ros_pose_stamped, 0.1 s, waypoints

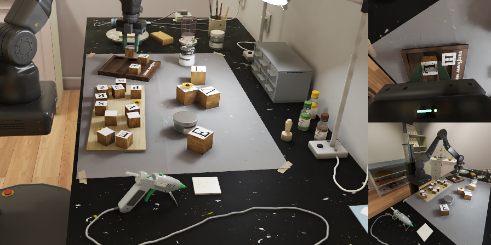R 451 380 75, -1 0 -100, 93 -37 -1, 37. Base. Camera 371 -1443 764, 15 86 -49, 99 -15 5
pose: {position: {x: 0.4515, y: 0.3797, z: 0.0750}, orientation: {x: -0.827, y: -0.563, z: 0.004, w: 0.005}}
gripper: {position: 0.0371}
base: {forward: 0.0000, left: 0.0000, turn_left: 0.000}

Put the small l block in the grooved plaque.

pose: {position: {x: 0.4555, y: 0.3792, z: 0.0510}, orientation: {x: -0.825, y: -0.561, z: 0.037, w: 0.058}}
gripper: {position: 0.0273}
base: {forward: -0.0002, left: 0.0002, turn_left: 0.000}
